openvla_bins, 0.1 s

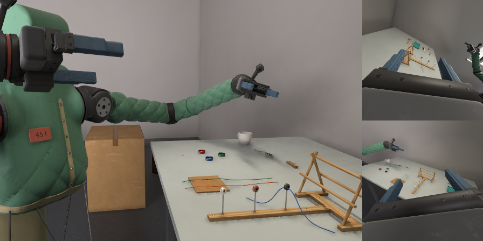R -130 -90 514, 83 -2 56, 54 -24 -80, 110. L 289 -106 1124, 17 21 -96, -94 -25 -22, 87. Camera 1155, 0 -99 -16

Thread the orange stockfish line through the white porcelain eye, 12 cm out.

128 128 128 128 128 128 255 129 131 123 127 129 132 202
